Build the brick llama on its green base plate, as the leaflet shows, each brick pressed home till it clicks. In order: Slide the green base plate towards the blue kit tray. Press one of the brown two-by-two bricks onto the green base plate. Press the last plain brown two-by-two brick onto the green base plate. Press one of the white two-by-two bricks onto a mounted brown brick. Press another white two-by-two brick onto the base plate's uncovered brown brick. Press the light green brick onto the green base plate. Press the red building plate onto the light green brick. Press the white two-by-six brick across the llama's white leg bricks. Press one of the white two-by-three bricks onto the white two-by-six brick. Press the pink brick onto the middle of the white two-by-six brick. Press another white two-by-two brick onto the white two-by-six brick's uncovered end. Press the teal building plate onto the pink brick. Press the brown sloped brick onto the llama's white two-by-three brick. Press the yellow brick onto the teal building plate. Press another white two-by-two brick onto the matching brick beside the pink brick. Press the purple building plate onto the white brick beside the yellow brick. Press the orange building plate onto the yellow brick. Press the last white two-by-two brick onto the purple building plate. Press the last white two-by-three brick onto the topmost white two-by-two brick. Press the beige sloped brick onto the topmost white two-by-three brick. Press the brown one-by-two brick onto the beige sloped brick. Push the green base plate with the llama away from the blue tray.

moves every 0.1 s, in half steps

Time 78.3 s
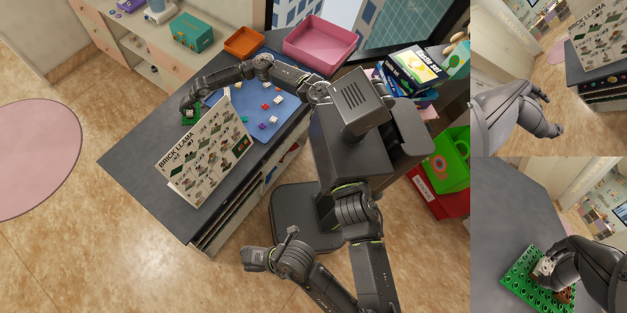C564 R425781451500600501400500491026t512519604i519558605m505558605r491536547l482535543e520717460 L502708269500600500599500483030t513490604i512431605m505463563r492466555l483468550e578694221

hold
R503504501t501516496i499492498m500493498
R503498501t500505499i500497499m500497499
R503496501t500499500i500501500m500501500
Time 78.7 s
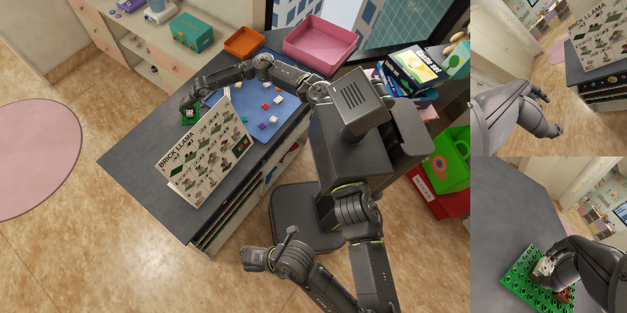C564 R425780451500600501400500491028t512518604i519559605m505558605r491536547l482535543e520716460 L501708269500600500599500483030t513490604i512431605m505463563r492466555l483468550e578694221

R503494501t500499500i500501500m500501500
R504480500t500499500i500502500m500502500
R512464503500498500500t500498500i500502500m500502500
R545450518500496500500t500494500i500506500m500506500r500499501l500499501
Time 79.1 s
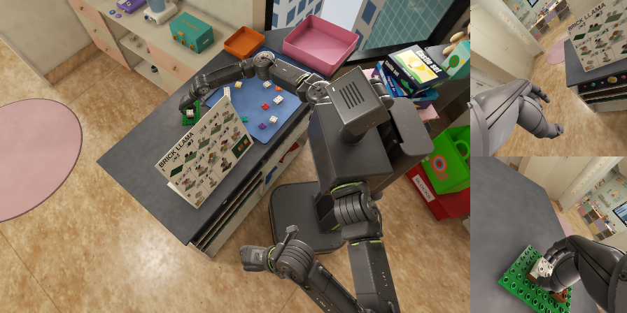C564 R426777451501600501400501491032t512516604i519561605m505561605r491536547l482535543e521715461 L501708269500600500599500483030t513490604i512431605m505463563r492466555l483468550e578694221

R585450536500494500500t500489500i500511500m500511500r500500503l500500502
R622464552500490500500m500511500r500500504l500499503
R643480561500486500500i500507500r500497504l501498505
R653492563499482498500t501498500r500498504
